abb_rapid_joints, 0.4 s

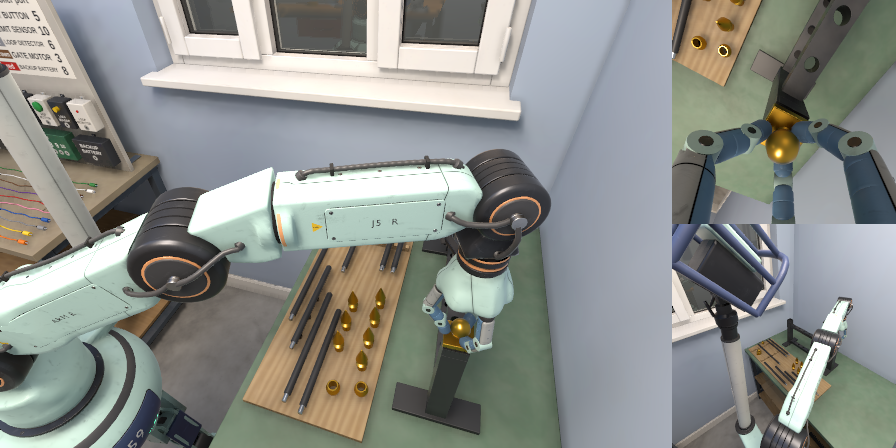R joints -21 52 31 -3 91 20, 626 234 293, 1 -1 -100, 100 2 1, 21, tips 0 -21 147, 15 8 146, -15 8 146. Torso joints 304. Base. Camera 570 -106 787, -27 69 -67, 95 32 -5
MoveAbsJ [-21.1,52.3,31.1,-2.9,90.8,19.9], vmax, fine, tool0;
g_MoveTo 20.9;
Set_thumb [0.0,-21.1,147.0];
Set_index [15.2,7.8,145.7];
Set_middle [-15.3,7.9,146.1];
Set_torso [303.7];
Set_base [0.0,0.0,0.0];

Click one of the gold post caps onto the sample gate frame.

MoveAbsJ [-21.0,52.8,31.8,-2.7,90.0,19.8], vmax, fine, tool0;
g_MoveTo 6.0;
Set_thumb [0.0,-1.1,137.0];
Set_index [0.6,-5.1,136.7];
Set_middle [0.7,-3.2,136.1];
Set_base [0.0,0.2,0.0];
